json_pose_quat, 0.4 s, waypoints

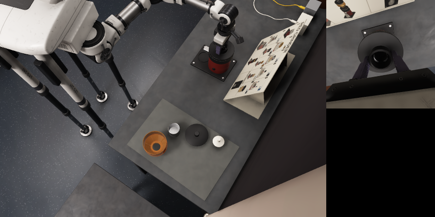R 739 261 173, 0 -1 -100, -25 -97 1, 56. Base. Camera 834 -534 1324, -20 33 -92, 94 34 -8
{"arm": {"position": [0.739, 0.261, 0.173], "rotation": [0.003, 0.992, -0.128, 0.001], "gripper": 0.056}, "base": [0.000, 0.000, 0.000]}

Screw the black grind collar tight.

{"arm": {"rotation": [0.000, 0.837, -0.548, 0.003], "gripper": 0.046}}
